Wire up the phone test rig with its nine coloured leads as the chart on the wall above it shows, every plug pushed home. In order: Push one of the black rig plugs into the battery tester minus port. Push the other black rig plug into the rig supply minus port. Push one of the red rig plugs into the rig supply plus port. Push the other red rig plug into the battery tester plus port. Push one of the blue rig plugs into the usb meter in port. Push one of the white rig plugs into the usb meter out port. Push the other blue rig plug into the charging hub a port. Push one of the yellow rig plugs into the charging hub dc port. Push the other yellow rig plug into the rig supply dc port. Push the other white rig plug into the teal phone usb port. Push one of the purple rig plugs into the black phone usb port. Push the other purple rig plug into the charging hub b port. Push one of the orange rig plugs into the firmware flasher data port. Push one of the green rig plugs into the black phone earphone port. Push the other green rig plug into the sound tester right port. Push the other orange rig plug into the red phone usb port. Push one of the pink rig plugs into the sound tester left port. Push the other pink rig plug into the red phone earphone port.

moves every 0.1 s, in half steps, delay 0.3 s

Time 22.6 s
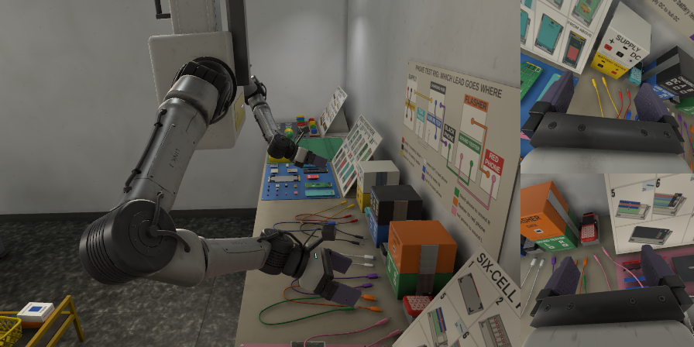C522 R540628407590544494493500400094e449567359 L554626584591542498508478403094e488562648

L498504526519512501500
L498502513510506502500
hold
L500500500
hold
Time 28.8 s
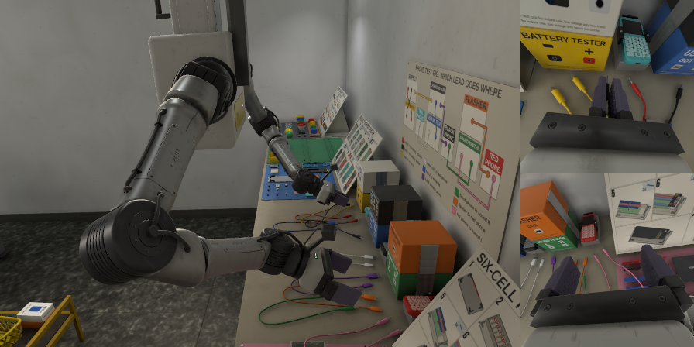C522 R540628407590544494493500400094e449567359 L574659563588544482481499402008e498592627

L526504536
L526508511e517502493
L517506498
L506500499
hold
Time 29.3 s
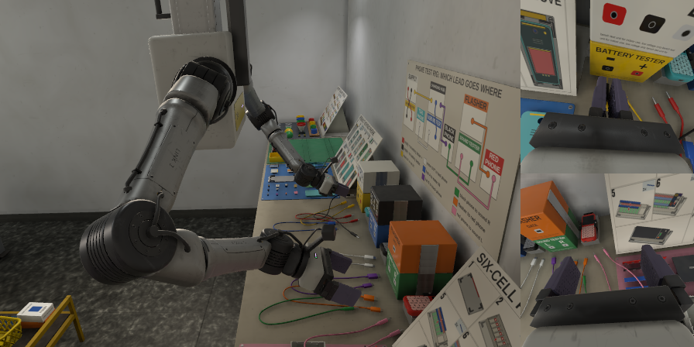C522 R540628407590544494493500400094e449567359 L579659581589544492492499400008e496586632

hold
hold
hold
hold
hold
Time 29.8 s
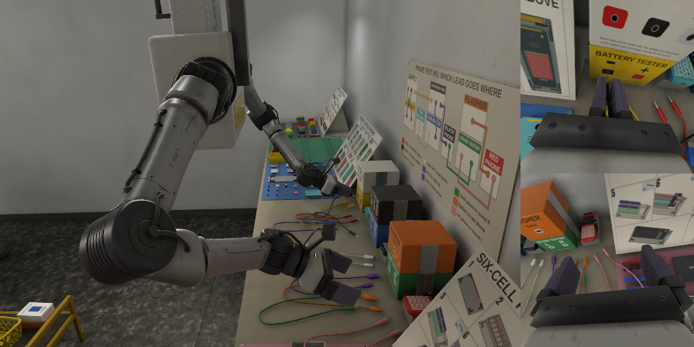C522 R540628407590544494493500400094e449567359 L581659581589544492492499400008e498586632

L508500498500498500500
L515500499502498499500
L520500499
L518500500
L520498499
L524496498
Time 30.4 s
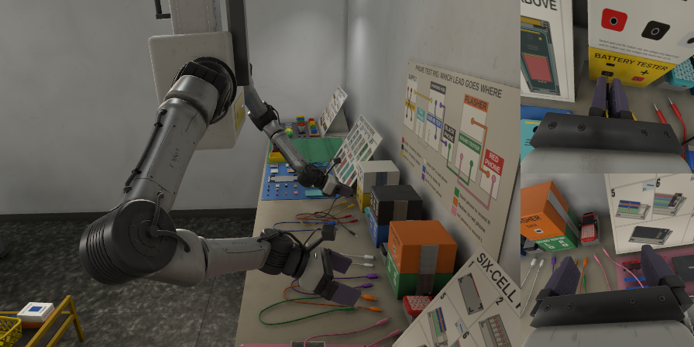C522 R540628407590544494493500400094e449567359 L582659581590544493493499400008e499587631

L529494498501500497500
L526492498500500496500
L529494498
L529494498
hold
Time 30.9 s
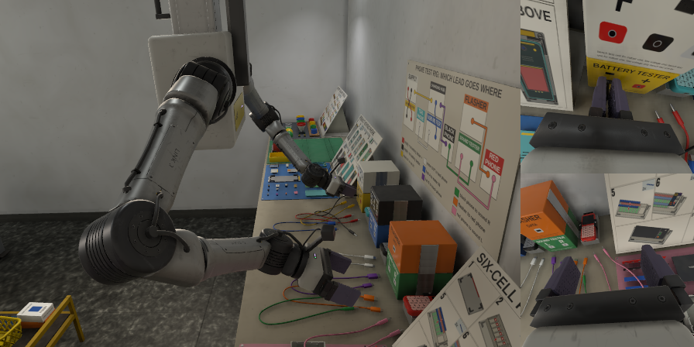C522 R539628407590544494493500400094e449567359 L585659581589544493492500400008e501587630

L518494500
L507498501499500498500
L496500502500498500500
L494502501
L494502501500500500500
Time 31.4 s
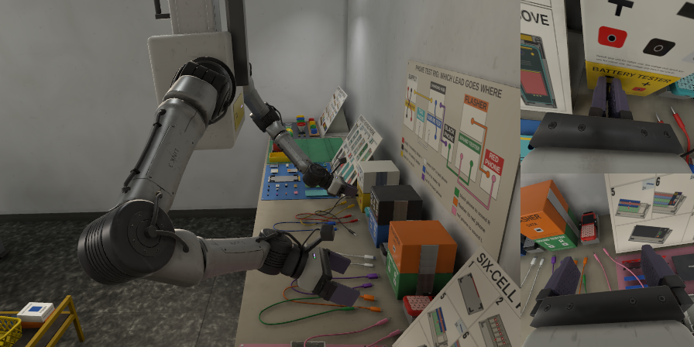C522 R539628407590544494493500400094e449567359 L587659581589544493492500400008e501588629

hold
hold
L500500500
L504500500500500500510
hold
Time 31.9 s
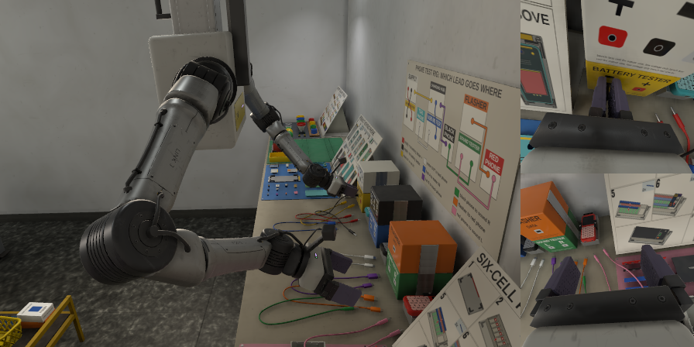C522 R540628407590544494493500400094e449567359 L587659581590544493493499400008e501588629

L504498500
L504498500
L500496500
L491480500
L483466498502502499532
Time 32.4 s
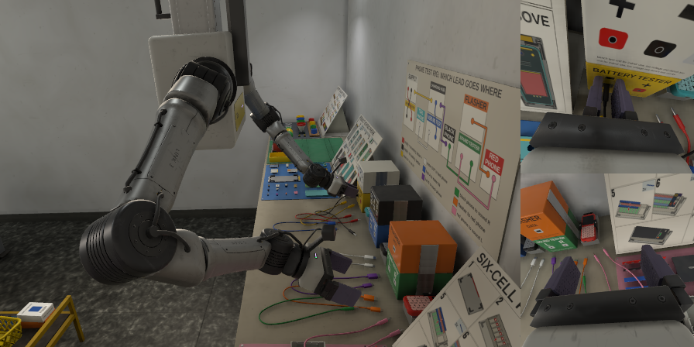C522 R540628407590544494493500400094e449567359 L587659581590544493493499400018e501588629

L477468478502514499500
L478480455500526500500
L483490439500532500500
L486498435500536500500
L486504435500536500500
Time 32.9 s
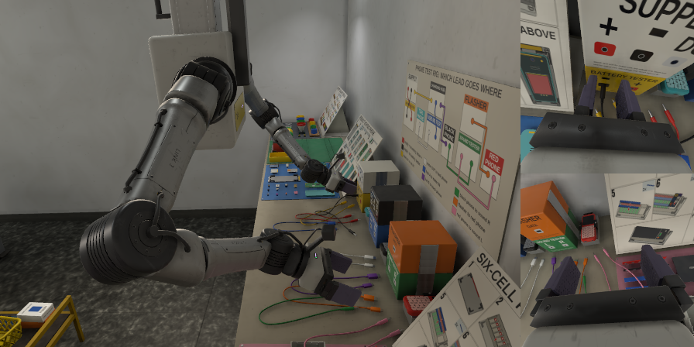C522 R540628407590544494493500400094e449567359 L584654579589544490489500401036e500584632

L486504435500536500500
L486502435500536500500
L486502435500538500500
L485504438500536500500
L484504436498536501500
